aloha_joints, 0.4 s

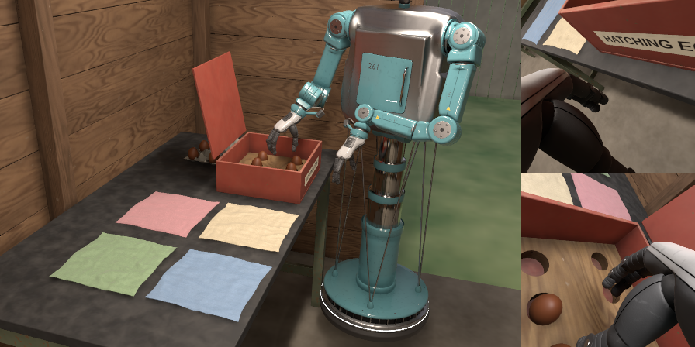R joints -1 21 -23 123 -12 -89 53, 379 -231 933, 0 0 -100, 90 -44 0, 63, tips 15 8 125, 21 86 126, 5 86 126. L joints 23 9 -82 103 -9 -92 82, 270 -30 863, -10 0 -99, -99 0 10, 96, tips 15 12 123, 21 -106 124, 4 -106 125. Torso joints 446. Base. Camera 1791 937 1618, -68 -62 -39, -68 74 1
[0.403, 0.163, -1.429, 1.793, -0.157, -1.610, 1.423, 1.00, 0.015, 0.012, 0.123, 0.021, -0.106, 0.124, 0.004, -0.106, 0.125, -0.019, 0.359, -0.409, 2.142, -0.218, -1.545, 0.928, 0.66, 0.015, 0.008, 0.125, 0.021, 0.086, 0.126, 0.005, 0.086, 0.126, 0.446, 0.000, 0.000, 0.000]

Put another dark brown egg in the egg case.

[0.403, 0.163, -1.429, 1.794, -0.157, -1.611, 1.422, 1.00, 0.015, 0.012, 0.123, 0.021, -0.106, 0.124, 0.004, -0.106, 0.125, -0.258, 0.664, -0.166, 2.346, 0.124, -1.366, 0.795, 0.66, 0.015, 0.007, 0.125, 0.021, 0.086, 0.126, 0.005, 0.086, 0.126, 0.445, 0.000, 0.000, 0.000]
